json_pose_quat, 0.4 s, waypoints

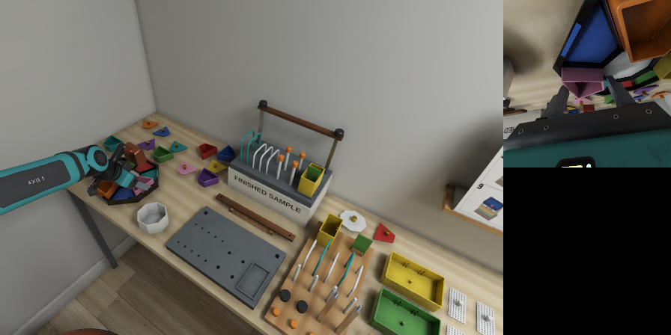R 662 -68 46, 50 -25 -83, 43 90 0, 71. Base. Camera 45 -512 764, 73 5 -68, 13 -99 7
{"arm": {"position": [0.662, -0.068, 0.046], "rotation": [0.285, 0.212, 0.932, -0.067], "gripper": 0.071}, "base": [0.000, 0.000, 0.000]}

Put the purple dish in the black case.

{"arm": {"position": [0.664, -0.070, 0.059], "rotation": [0.282, 0.218, 0.932, -0.069]}}
